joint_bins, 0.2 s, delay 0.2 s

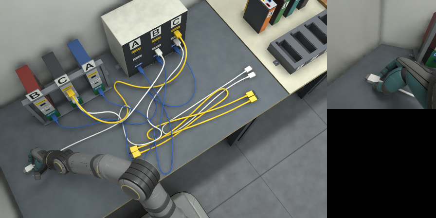R joints 0 37 31 97 14 0 17, 554 314 12, 0 64 -77, 100 1 0, 7, tips 13 25 104, 13 52 105, 6 37 54. Torso joints 443. Base. Camera 91 40 1127, 32 -21 -92, -55 -84 0

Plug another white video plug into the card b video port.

127 112 124 125 131 145 133 0 128 128 128 128 128 128 128 128 128 128 128 128 128
